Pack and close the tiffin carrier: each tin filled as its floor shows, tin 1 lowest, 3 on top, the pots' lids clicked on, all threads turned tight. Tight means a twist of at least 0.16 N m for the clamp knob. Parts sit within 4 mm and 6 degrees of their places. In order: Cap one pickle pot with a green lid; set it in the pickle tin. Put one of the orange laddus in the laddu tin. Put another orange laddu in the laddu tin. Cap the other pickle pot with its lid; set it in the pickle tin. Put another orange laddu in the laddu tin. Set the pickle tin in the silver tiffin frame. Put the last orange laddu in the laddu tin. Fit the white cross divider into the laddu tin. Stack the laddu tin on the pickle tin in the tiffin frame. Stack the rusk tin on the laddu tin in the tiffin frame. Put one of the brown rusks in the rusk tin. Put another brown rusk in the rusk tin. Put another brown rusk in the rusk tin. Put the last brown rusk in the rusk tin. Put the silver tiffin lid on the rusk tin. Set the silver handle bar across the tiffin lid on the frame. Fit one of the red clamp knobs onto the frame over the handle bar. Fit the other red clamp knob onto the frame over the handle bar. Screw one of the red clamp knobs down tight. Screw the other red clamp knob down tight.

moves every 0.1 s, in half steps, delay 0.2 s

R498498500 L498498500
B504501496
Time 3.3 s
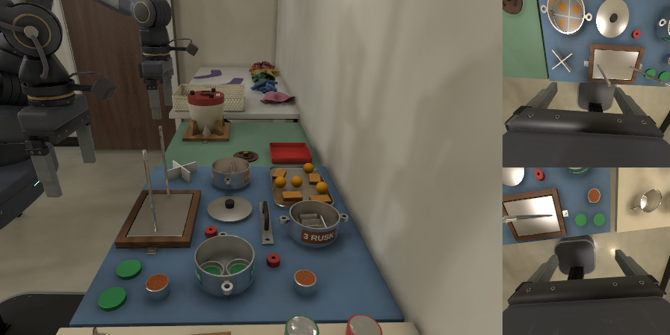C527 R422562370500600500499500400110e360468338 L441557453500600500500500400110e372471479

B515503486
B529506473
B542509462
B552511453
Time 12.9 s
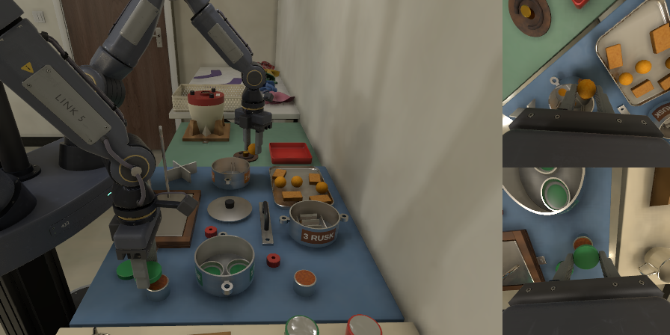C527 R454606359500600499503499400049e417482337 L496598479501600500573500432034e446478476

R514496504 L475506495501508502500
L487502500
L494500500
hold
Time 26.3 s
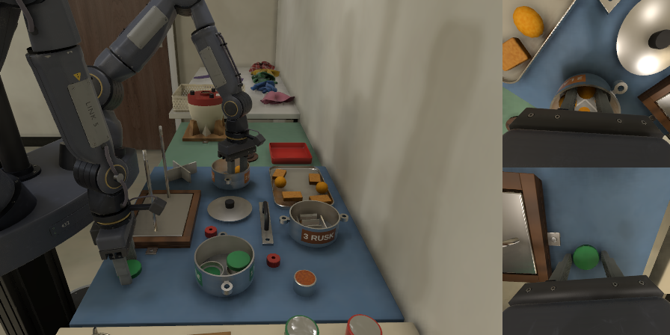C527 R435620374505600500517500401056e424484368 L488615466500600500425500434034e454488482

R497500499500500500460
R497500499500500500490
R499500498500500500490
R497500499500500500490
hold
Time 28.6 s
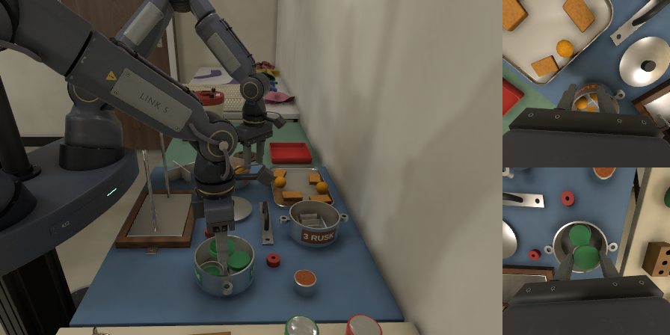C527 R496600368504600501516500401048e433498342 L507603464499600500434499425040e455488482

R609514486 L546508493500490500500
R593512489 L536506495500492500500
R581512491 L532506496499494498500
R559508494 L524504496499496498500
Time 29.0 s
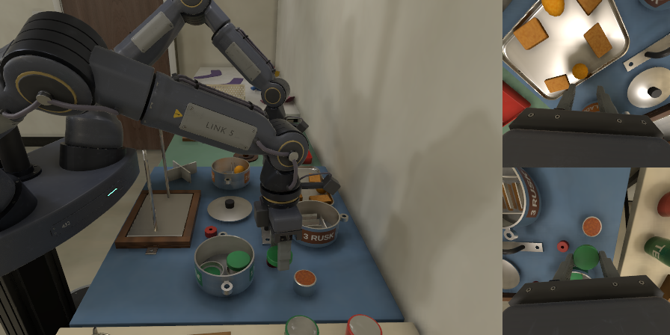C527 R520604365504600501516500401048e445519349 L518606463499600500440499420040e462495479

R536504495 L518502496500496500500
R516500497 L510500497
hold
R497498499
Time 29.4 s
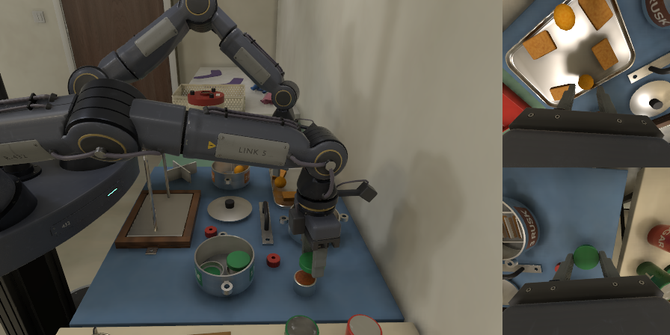C527 R529605364505600501516500401048e449533356 L522607462499600499442499419040e464498478

hold
hold
R497498499
R496500499 L497498499502500499503
R491504499 L497502499
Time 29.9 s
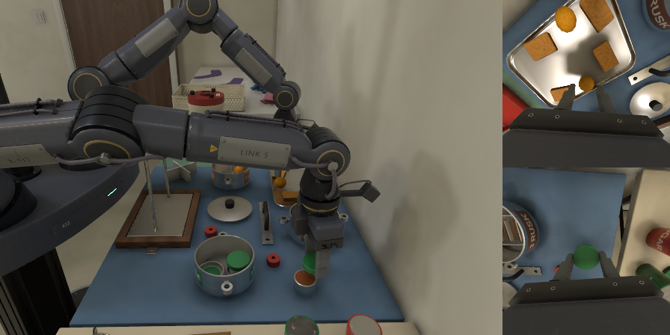C527 R530605364505600500516500401048e449534356 L522607462499600499442499419040e464498478

R484510497 L497508499
R476522497 L497514499499500498500
R476528497 L497518499
R483528499 L497520499
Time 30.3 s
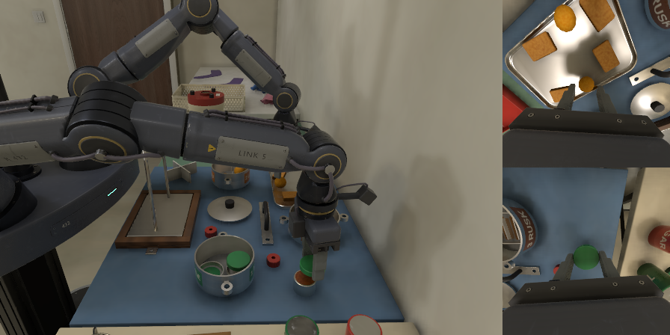C527 R527608364505600500516500401048e449530353 L522609462500600500442500419043e465498478

R491524499 L499522498502500499500
R496520499 L499520498
R497516499 L497514499
R497514499 L498510501
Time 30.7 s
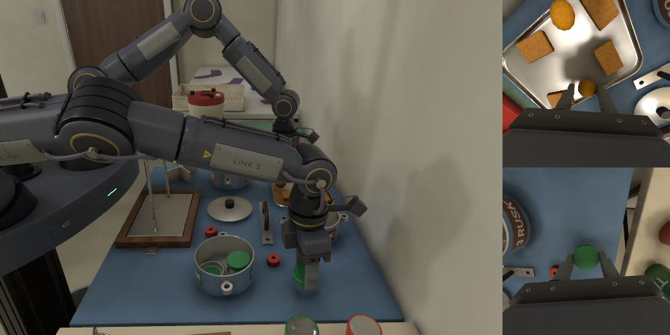C527 R525614364505600500516500401048e449530352 L522614462500600501442501419043e467501477

R497516499 L498508501
R497520499 L499508498
R497522499
hold
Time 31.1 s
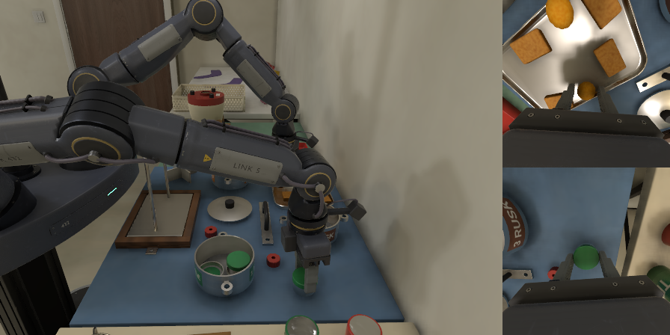C527 R526614364505600501516500401048e449532352 L522616462500600501442501419043e468503477

hold
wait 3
L500500500
hold
hold
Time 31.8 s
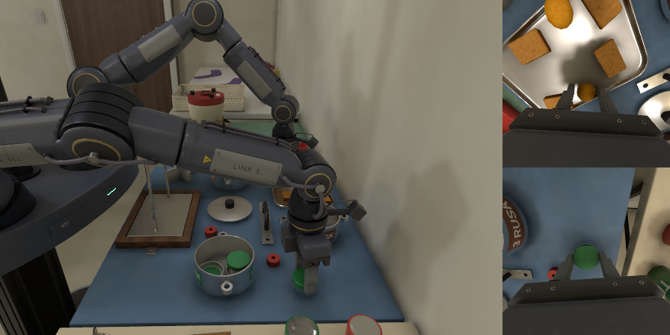C527 R526614364505600501516500401048e449532352 L522617462500600501442501419043e468503477

hold
R497510499 L499498498500500500497
R497494499
R496466499
R492436501 L496496499500500500497
R474422504e483436478
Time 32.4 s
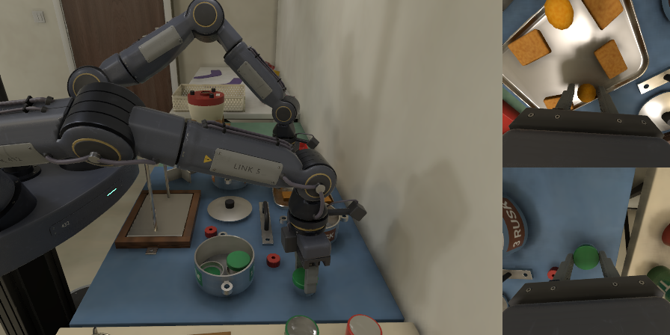C527 R526612364505600500516500401048e448530352 L523617462500600501442501419040e468503477

R454424507 L496496501500500500497
R430430510502502499500
R408440513 L499498498499500498497
R390462517501502502500
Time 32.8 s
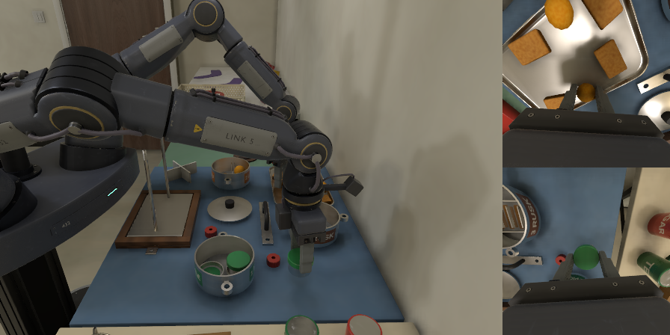C527 R519599365505600500516499401048e442511346 L522617462500600501442500419035e468503477

R380482518501502502500 L497498499
R384502518501502502500
R395514515501502502500
R420520511501502502500
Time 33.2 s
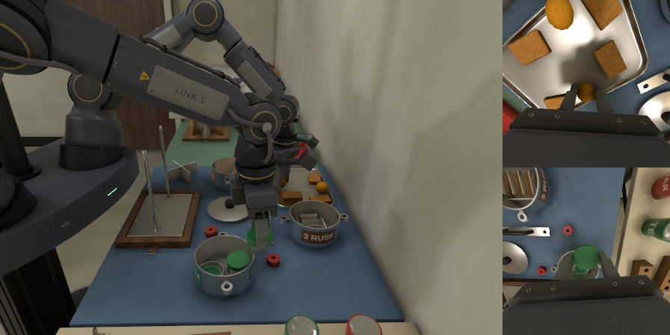C527 R493592369506600501514500401048e429492341 L522616462501600500442501419033e468503477

R435518508
R456512508
R472508505
R488504502
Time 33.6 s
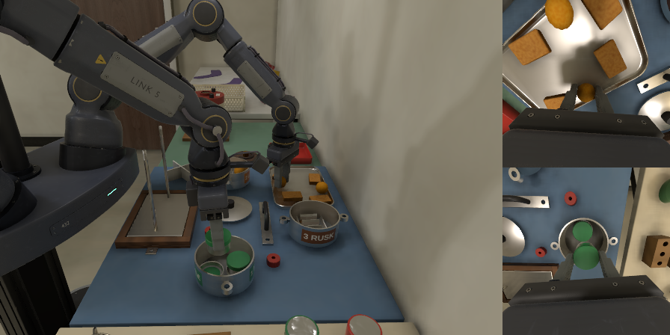C527 R481596371505600501513500401048e424487341 L523617462501600500442501419033e468503477

R496500499
hold
hold
R497504499 L498486501
R497512499 L496470499
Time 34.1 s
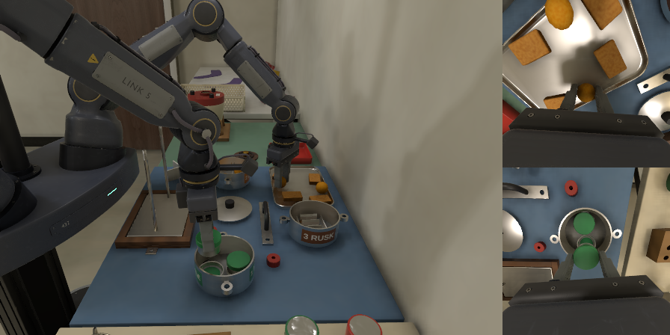C527 R478597371505600501513500401048e424487341 L523617462501600500442501419033e468503477

R497520499499502498500 L490446501
R497524499 L480430504500502500500
R497528499 L456424514500508500500
R497532499 L426432524501512502500
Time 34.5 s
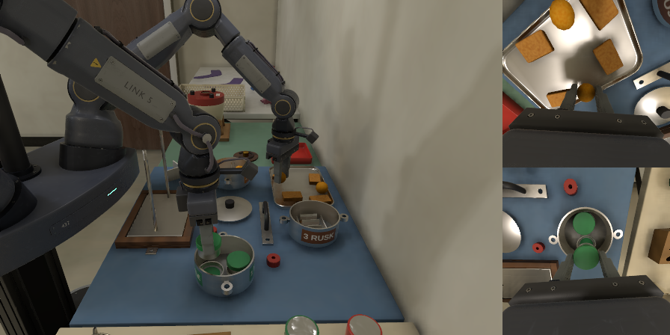C527 R478601371505600500512500401048e425488342 L521607463501600500441501419033e463496478

R497532499 L400452536501514502500
R497528499500500500500 L383470542500516500500
R498524501 L379490543500516500500
R500520500 L386506539501516502500
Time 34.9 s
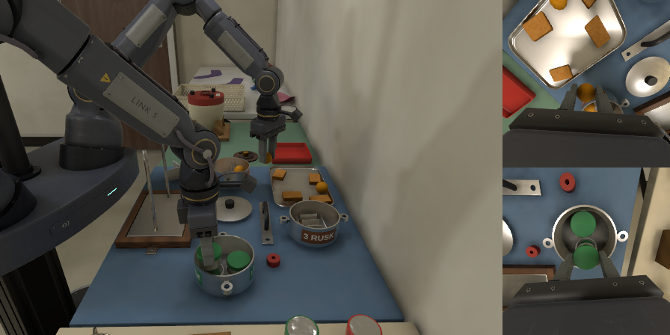C527 R478607371505600500512500401048e429492343 L505597469501600500435501424033e447482484

R500518500 L407518532499512503500
R499514498 L430518525498510501500
R497508499 L453514517500506500500
R497504499 L470508510
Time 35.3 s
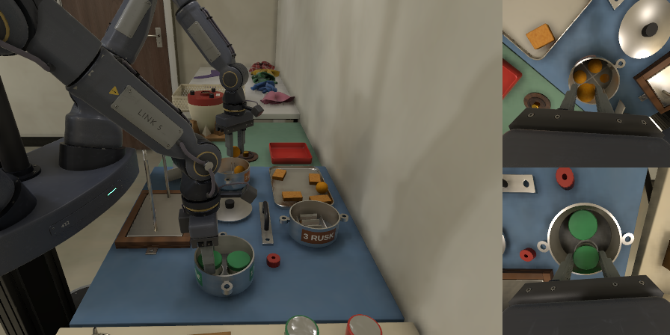C527 R478611371505600500512500401048e431494344 L483599476500600500427500432033e437477488

R497502499 L484502503501502502500
hold
hold
hold
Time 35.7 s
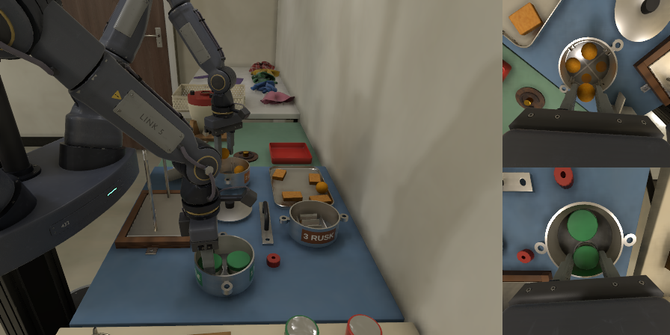C527 R478612371505600500512500401048e431494344 L478600478500600500425500434033e436476489

R497500499500500500510 L500506500
R497500499500500500506 L500516500
L497530499
L497540499501500497500
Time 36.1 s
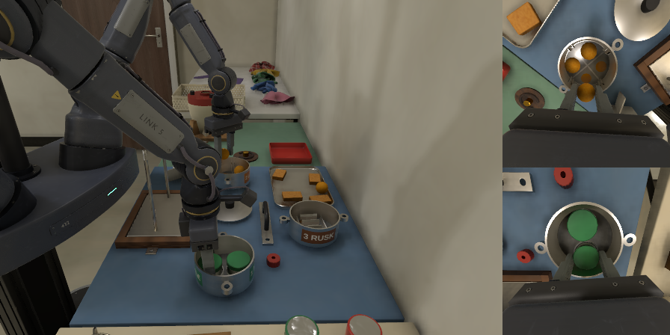C527 R478612371505600500512500401048e431495344 L478602478500600500425500434033e437477489

L497542499
L497540499
L498532501
L498524501
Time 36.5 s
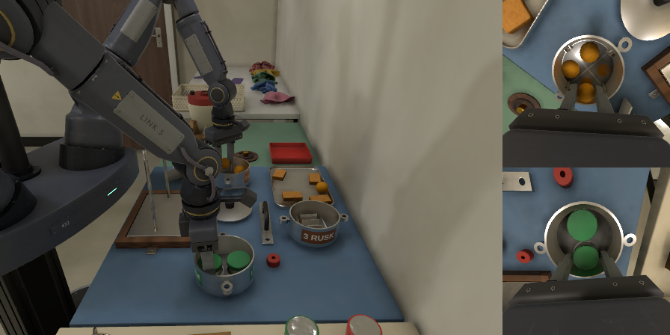C527 R478612371505600500512500401054e431495344 L478611478501600500425501434033e445482488

L497516499
L499508498
L500502500
hold
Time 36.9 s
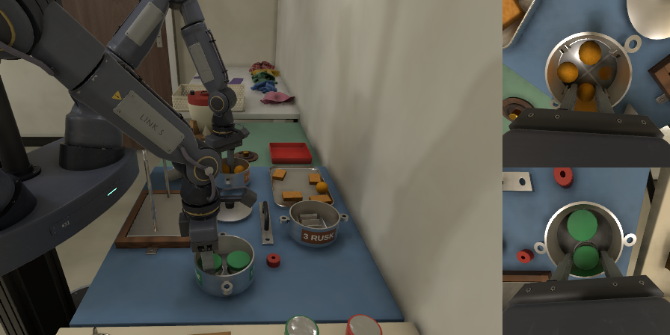C527 R478612371505600500512500401054e431495344 L478615478501600500425501434033e448484488

hold
L497498499
hold
hold
L497498499500500500507
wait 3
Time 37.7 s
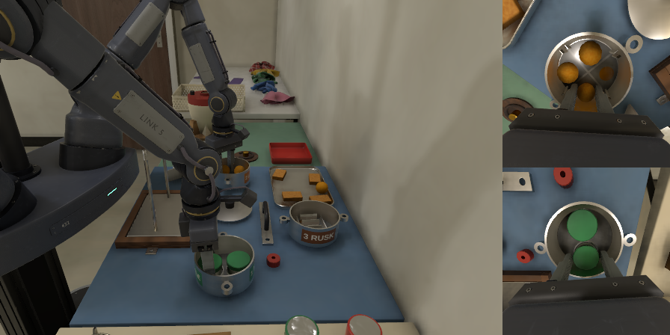C527 R478612371505600500512500401054e431495344 L478615478501600500425501434040e448485488

hold
hold
R498488501 L498486501
R498474501 L498470501
R497454499 L497450499
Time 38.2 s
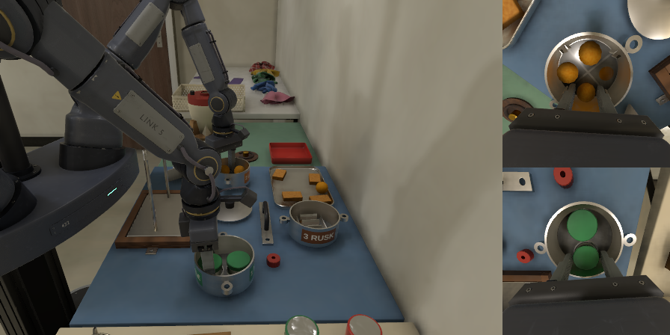C527 R478612371505600500512500401054e431494344 L478615478501600500425500434040e448484488

R499440498500498500500e474476485 L501436497500498500500
R503440501500486500500e477482482 L513438494500494500500
R508456504498472501500 L528456489499490498500
R519474507498450501500 L555480480499482498500
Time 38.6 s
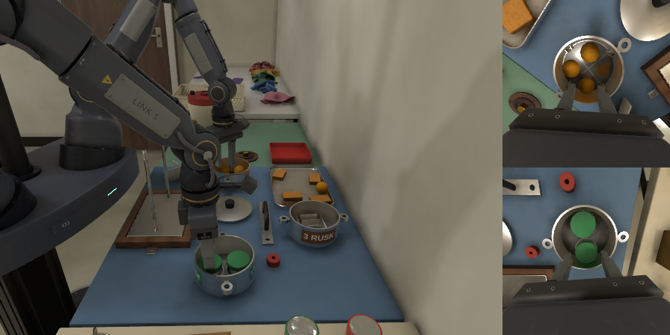C527 R479602371505600500514500401054e426489341 L479604478501600500426501433040e439478488

R526488508498432501500 L579498472497472497500
R528498510499420503500 L604508464497464497500
R526500510497418503500 L616510463499460496500
R529502512496414501500 L626510459498456494500e574552470
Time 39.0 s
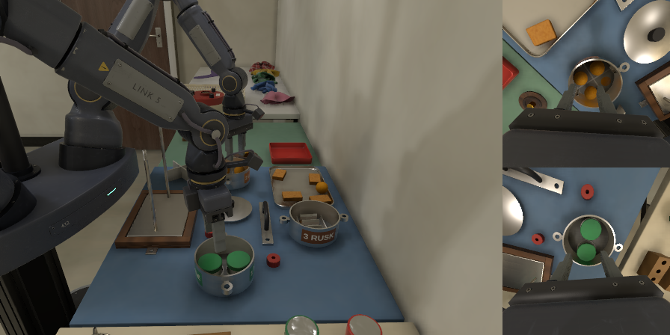C527 R483597373504600501551499414054e428493338 L492601474502600499438501422040e446481485

R529502512498414501500 L628510459498456494500
R528500510498414501500 L626510459498456494500
R530500509498414501500 L627510457498456492500
R528500510498414501500 L618508462498460492500
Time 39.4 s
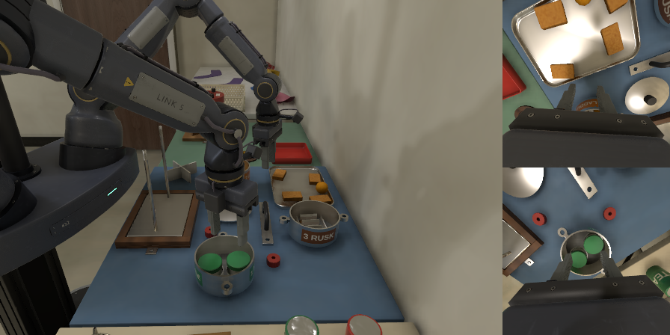C527 R489598376502600501592499460054e433500336 L519604465505600499465501406040e461493478

R526500510498420501500 L601506467498466494500
R524500509498430501500e520536502 L582504474499472496500
R519500507498442501500e517532501 L565504479499478496500
R512500505498458501500 L544502486499484496500
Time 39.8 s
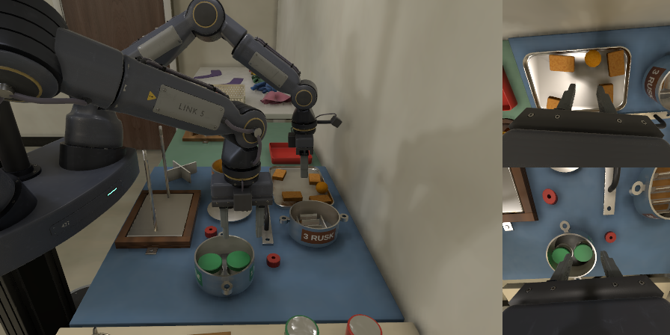C527 R496598378500600501598499520054e437508337 L543606458509600499493500400040e472508468

R505500503500476500500 L525500492501490496500
R501498502500490500500 L510498497
hold
R497498499499500498500
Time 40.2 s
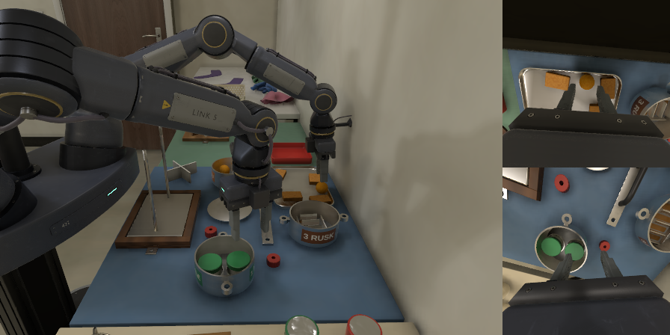C527 R499598379500600500589501546054e439510337 L552606455511599500503500400040e475513465

hold
hold
hold
hold
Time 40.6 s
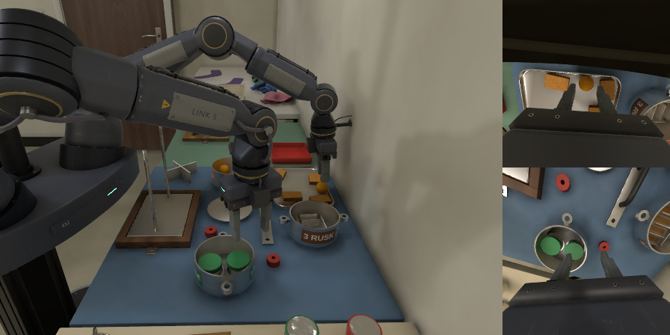C527 R499598379500600499589500546054e439510337 L552607455511599500503500400040e475513465

R497508499500500500460 L499504498500500500503
R498518501 L499514498
R500532500 L499528498
R500538500502500499500 L502534499501502502500
R497536499 L502532499
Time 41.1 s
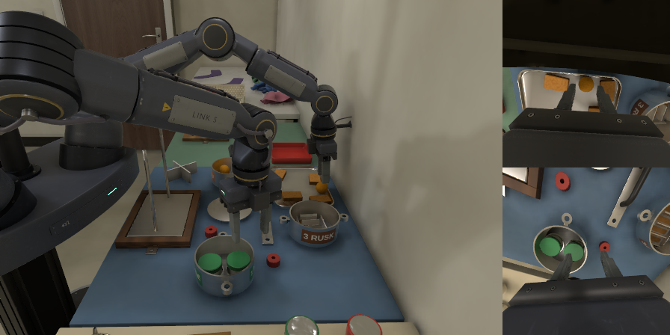C527 R499602379500600499589500546036e440512338 L552610455511599500503500400040e476516465

R497530499 L499524498
R497518499500500500500 L499514498
R497512499 L500508500
hold
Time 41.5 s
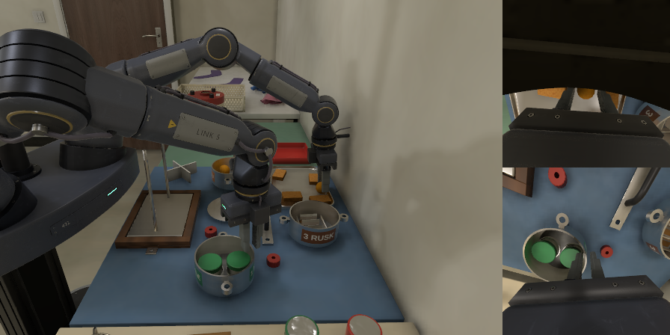C527 R499609379500600500589500546014e441516338 L553615455510600500502500400043e478520464

L498502501
hold
hold
R498498501500500500486 L497502499500500500497
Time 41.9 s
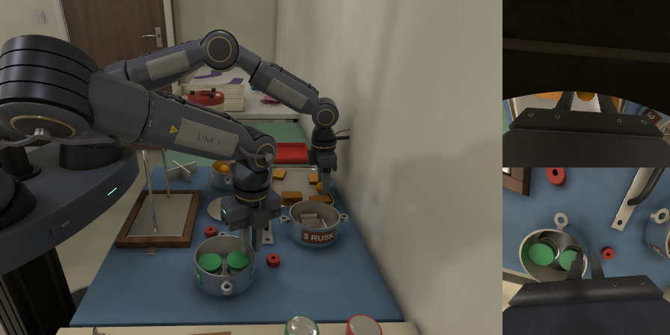C527 R499610379500600500589500546014e442516338 L553616455510600500502500400043e478521464

L497502499500500500496
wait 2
L498498501500500500497
hold
L496496499500500500497
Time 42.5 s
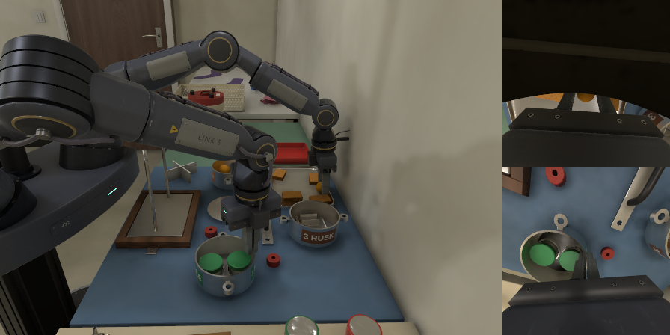C527 R499610379500600500589500546003e442516338 L553617455510600500502500400036e478521464

hold
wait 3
L498498501499500498497
L498498501499500498508
hold
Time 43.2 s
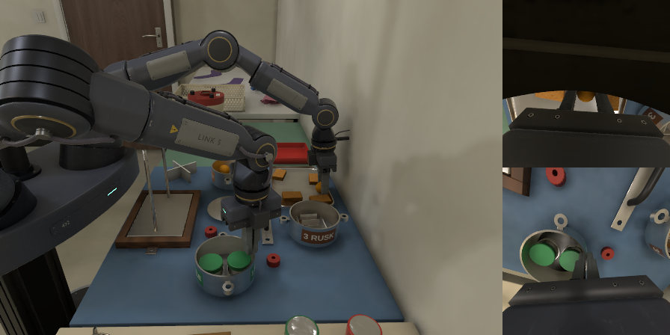C527 R499610379500600500589500546003e442516338 L553616455510600500502500400034e478521464

hold
hold
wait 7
L495484497
L491468499
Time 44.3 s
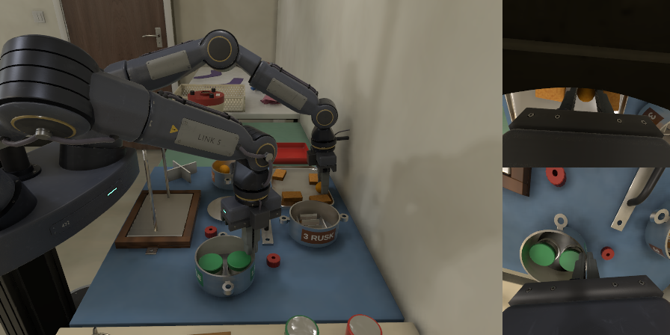C527 R499610379500600500589500546003e442516338 L553616455510599500502499400034e478521465

L485448500502496499500
L473436502501494502500
L449436506501488502500
L422446513501480502500
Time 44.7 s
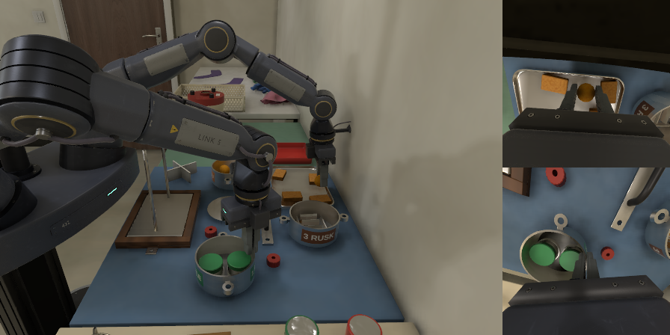C527 R499610379500600500589500546003e442516338 L550607455510599500505500400034e475512465

L396452517501472502500
L378458518499466504500
L368472520499464504500
L360486522499464504500
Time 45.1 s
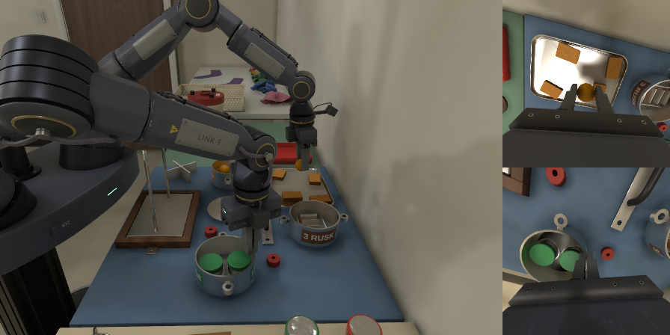C527 R499610379500600500589500546003e442516338 L530597459509600502523500403034e462492468

L360498522499464504500
L366504520499464504500
L371510518499466504500
L386514518499470504500e458476514
